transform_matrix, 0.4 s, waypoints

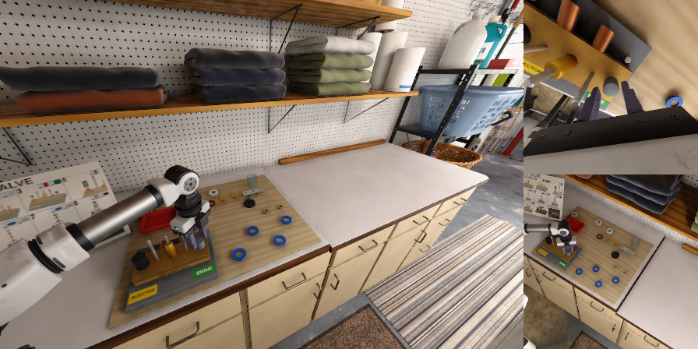R 676 6 95, 0 0 -100, 71 -70 0, 38. Base. Camera 253 -35 556, 79 -33 -51, -39 -92 0
matrix: 0.703 0.712 -0.001 0.676 0.712 -0.703 0.000 0.006 0.000 -0.001 -1.000 0.095; gripper: 0.038
base: 0.000 0.000 0.000

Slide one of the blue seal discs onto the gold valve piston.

matrix: 0.703 0.712 -0.002 0.675 0.712 -0.703 0.000 0.006 -0.001 -0.001 -1.000 0.162
